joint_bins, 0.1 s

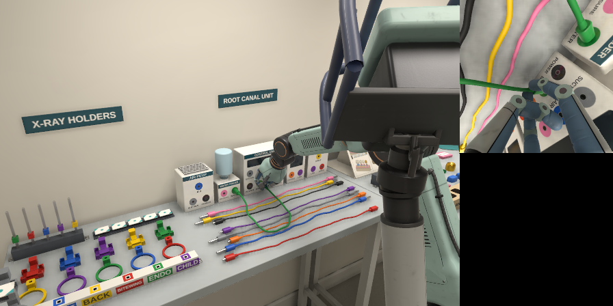R joints -3 7 93 -10 30 7, 634 8 44, 60 -5 -80, 80 4 59, 22, tips 0 28 100, 10 -11 142, -9 -12 141. Torso joints 20. Base. Camera -197 583 553, 83 -44 -36, -47 -88 -2

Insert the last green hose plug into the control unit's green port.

132 130 126 147 127 114 17 128 128 128 128 128 128 128 128 128 128 128 128 128
